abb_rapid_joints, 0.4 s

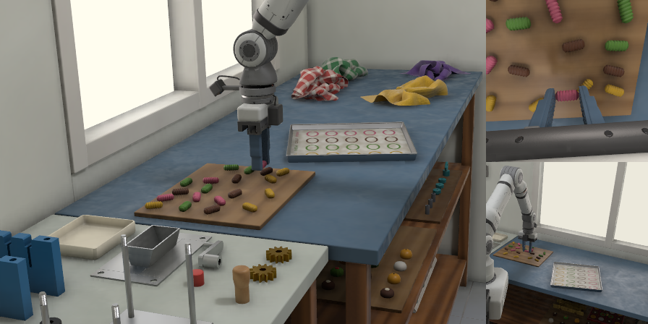R joints 20 47 97 0 36 0, 590 -197 60, 0 0 -100, -36 -93 0, 32. Torso joints 543. Base. Camera 609 1238 490, 1 -96 -29, -100 0 -5
MoveAbsJ [20.4,46.7,97.2,0.1,36.3,0.4], vmax, fine, tool0;
g_MoveTo 31.7;
Set_torso [543.3];
Set_base [0.0,0.0,0.0];

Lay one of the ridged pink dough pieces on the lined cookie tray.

MoveAbsJ [30.3,43.2,102.7,0.2,34.1,-12.3], vmax, fine, tool0;
g_MoveTo 31.4;
